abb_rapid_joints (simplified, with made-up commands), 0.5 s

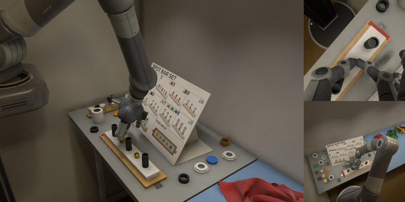R joints 43 49 25 121 -27 39 -58, 401 -77 66, -24 27 -93, 75 66 0, 0, tips 0 -9 174, 30 107 170, 0 12 178, -30 107 170. Torso joints 869. Camera 76 -922 664, 43 78 -45, 87 -49 -2
MoveAbsJ [42.9,49.3,24.7,120.8,-27.5,39.0,-58.4], v10, fine, tool0;
g_MoveTo 0.0;
Set_thumb [0.0,-9.0,174.0];
Set_index [30.3,106.9,169.9];
Set_middle [0.0,12.0,178.0];
Set_ring [-30.3,107.2,169.7];
Set_torso [868.7];

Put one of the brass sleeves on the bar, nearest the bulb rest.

MoveAbsJ [36.4,44.5,26.1,122.0,-30.8,39.8,-58.2], v100, fine, tool0;
g_MoveTo 50.0;
Set_thumb [0.0,-37.3,175.8];
Set_index [30.3,124.3,157.5];
Set_middle [0.0,34.7,177.8];
Set_ring [-30.3,124.5,157.1];
